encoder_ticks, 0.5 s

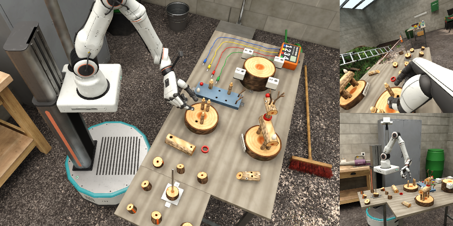R joints -17 25 134 112 -71 63, 573 -93 982, 76 -28 -59, -35 -94 -1, 23, tips 21 36 177, 21 98 178, 9 62 105, -14 57 93, -30 55 85. Torso joints 595. Base. Camera 450 -933 2026, 0 60 -80, 100 -1 0
1853,2331,3572,3322,1239,2759,23,21,36,177,21,98,178,9,62,105,-14,57,93,-30,55,85,595,0,0,2048

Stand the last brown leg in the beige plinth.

1751,2330,3514,3318,1249,2689,22,21,36,176,21,97,178,9,62,105,-14,57,93,-30,56,84,595,0,0,2048
